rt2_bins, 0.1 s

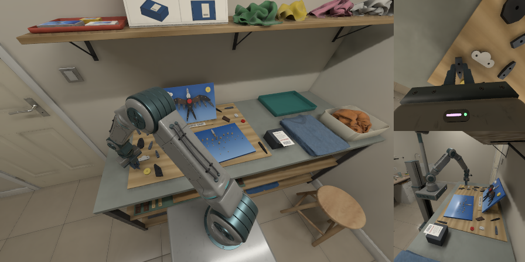R 439 374 868, -1 0 -100, 66 -75 0, 17. Base. Head -14 47. Camera 1 131 1543, 66 -17 -73, -25 -97 0

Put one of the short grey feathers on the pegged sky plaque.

0 130 110 134 128 128 118 255 128 128 128 128 128
